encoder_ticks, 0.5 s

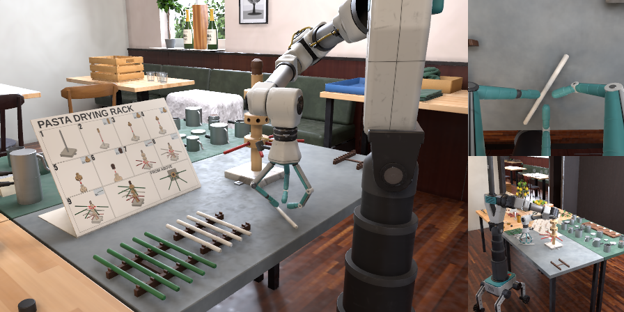R joints 67 61 -106 134 -127 73 48, 237 -191 3, 0 0 -100, -84 -54 0, 25, tips 0 -19 167, 16 10 167, -16 10 168. Torso joints 367. Base. Camera 81 817 470, 26 -92 -29, -96 -27 -1
2809,2738,839,3571,607,2881,2592,25,0,-19,167,16,10,167,-16,10,168,367,0,0,2048

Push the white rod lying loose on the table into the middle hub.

2788,2731,832,3548,585,2863,2590,22,0,-17,167,14,9,167,-14,8,168,367,0,0,2048
